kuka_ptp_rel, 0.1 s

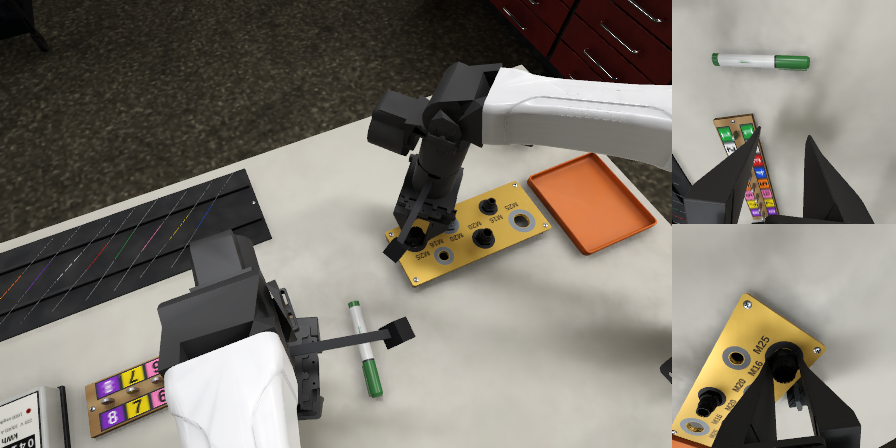R joints 31 46 60 74 90 83, 428 -24 34, 0 0 -100, 79 62 0, 29. L joints 10 3 106 70 90 72, 321 210 100, 1 -1 -100, -88 47 -1, 51. Camera 241 217 612, 42 -23 -88, -52 -85 -3

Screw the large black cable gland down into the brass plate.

R: PTP_REL {A1 0.19, A2 -2.06, A3 3.55, A4 -1.34, A5 -0.03, A6 11.27}
R: GRIP(19.0)
